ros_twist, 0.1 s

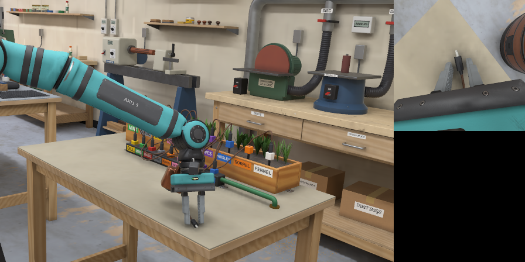R 522 -448 16, -22 -28 -93, -79 61 0, 28. Camera -398 -1068 505, 81 55 -22, 57 -82 6

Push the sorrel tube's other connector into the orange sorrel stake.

twist: {linear: {x: 0.000, y: 0.000, z: 0.000}, angular: {x: 0.00, y: 0.00, z: 0.00}}
gripper: {position: 0.028}
